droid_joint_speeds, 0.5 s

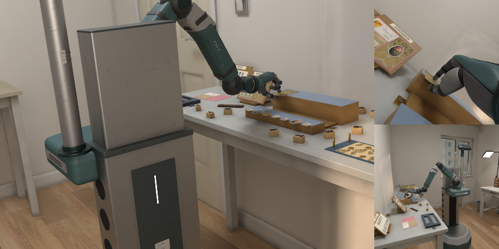R joints 89 41 110 -50 0, 89 -679 876, 1 -67 -74, 2 -74 67, 7, tips 15 31 124, 16 62 125, 7 44 74. Torso joints 527. Base. Camera -1178 522 1283, 81 -51 -28, -55 -83 -8

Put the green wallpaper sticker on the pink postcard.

[-0.01, -0.05, 0.00, 0.05, 0.00, 1.00, 0.000, 0.010, 0.000, 0.002, -0.016, 0.001, 0.000, 0.000, 0.000, 0.000, 0.000, 0.000, 0.000]
